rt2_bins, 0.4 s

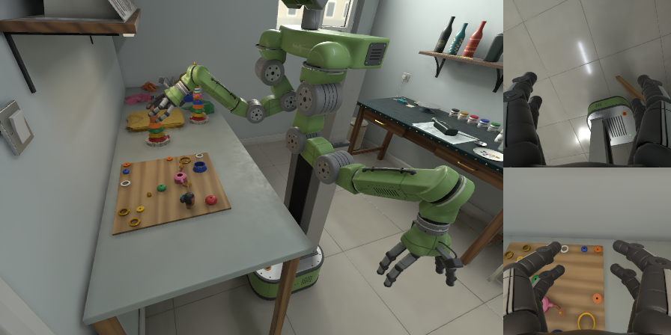R 597 -222 271, 81 7 -58, 8 -100 0, 67, tips 18 -41 147, 18 42 146, -18 41 147, -18 -41 146. L 29 660 124, -2 19 -98, 93 -35 -9, 126, tips 18 74 147, 18 -74 147, -18 -74 147, -18 74 147. Base. Camera 556 833 664, -31 -77 -56, -94 35 4

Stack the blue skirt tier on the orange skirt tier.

0 93 184 98 128 127 87 119 128 128 128 128 128 128 128 128 128 128 128 128 128 128 128 128 128 128 0 128 128 128 128 128 128 128 128 128 128 128 128 128 128 128
